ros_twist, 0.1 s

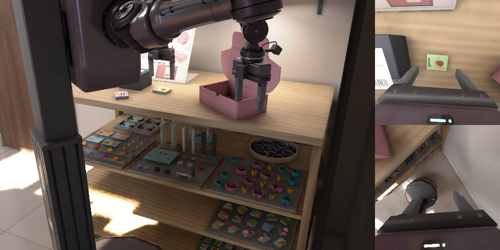R 381 -291 151, 0 0 -100, 0 -100 0, 79. L 438 322 80, 0 0 -100, 46 -89 0, 94. Base. Camera -309 -1004 506, 51 76 -40, 83 -55 0

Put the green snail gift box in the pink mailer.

right_twist: {linear: {x: 0.000, y: 0.000, z: 0.000}, angular: {x: 0.00, y: 0.00, z: 0.00}}
right_gripper: {position: 0.079}
left_twist: {linear: {x: -0.015, y: 0.015, z: -0.126}, angular: {x: 0.00, y: 0.00, z: 0.00}}
left_gripper: {position: 0.094}
cmd_vel: {linear: {x: 0.000, y: 0.000}, angular: {z: 0.00}}
